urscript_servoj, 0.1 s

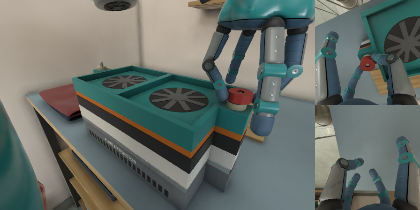R joints 87 44 -59 110 98 -101 121, 398 -115 229, 0 0 -100, 80 -61 0, 20, tips 0 -20 123, 75 0 122, 0 14 124, -32 0 123. L joints 78 45 -59 124 -87 99 -145, 339 122 170, -2 -1 -100, -52 85 1, 26, tips 0 20 123, 75 0 122, 0 -19 123, -76 0 121. Torso joints 421. Base. Head 47 27. Camera 139 67 243, 61 65 -45, 73 -68 0
servoj([1.5146, 0.7749, -1.0284, 1.9142, 1.7040, -1.7689, 2.1156]) # right
rq_move(214) # right
set_thumb([0.000, -0.020, 0.123]) # right
set_index([0.075, 0.000, 0.122]) # right
set_middle([0.000, 0.014, 0.124]) # right
set_ring([-0.032, 0.000, 0.123]) # right
servoj([1.3559, 0.7806, -1.0367, 2.1562, -1.5220, 1.7282, -2.5266]) # left
rq_move(202) # left
set_thumb([0.000, 0.020, 0.123]) # left
set_index([0.075, 0.000, 0.122]) # left
set_middle([0.000, -0.019, 0.123]) # left
set_ring([-0.076, 0.000, 0.121]) # left
set_torso([0.421])
set_base([0.000, 0.000, 0.0000])
set_head([0.8202, 0.4703])

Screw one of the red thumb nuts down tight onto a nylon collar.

rq_move(213) # right
set_middle([0.000, 0.014, 0.123]) # right
servoj([1.3553, 0.7805, -1.0373, 2.1563, -1.5228, 1.7277, -2.5265]) # left
rq_move(193) # left
set_thumb([0.000, 0.022, 0.123]) # left
set_middle([0.000, -0.022, 0.123]) # left
set_ring([-0.076, 0.000, 0.122]) # left
set_base([0.000, 0.000, 0.0005])
set_head([0.8174, 0.4710])
